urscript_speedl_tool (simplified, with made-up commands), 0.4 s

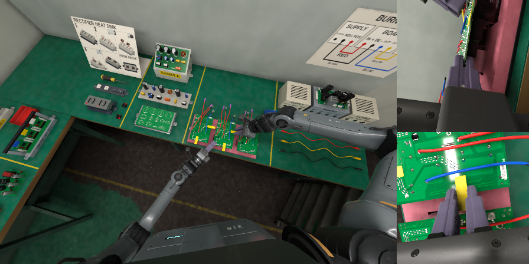R 227 740 245, -41 91 10, 24 0 97, 14. L 90 761 180, 70 0 72, 0 100 0, 2. Base. Camera 818, 0 95 31, 100 0 0

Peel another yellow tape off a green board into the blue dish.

right: speedl(in_tool([-0.041, 0.061, -0.095, -0.01, -0.06, 0.00]), a=5)
right: rq_move(255)
left: speedl(in_tool([0.000, 0.000, 0.000, 0.00, 0.00, 0.00]), a=5)
left: rq_move(255)
set_base([0.000, 0.000, 0.000])
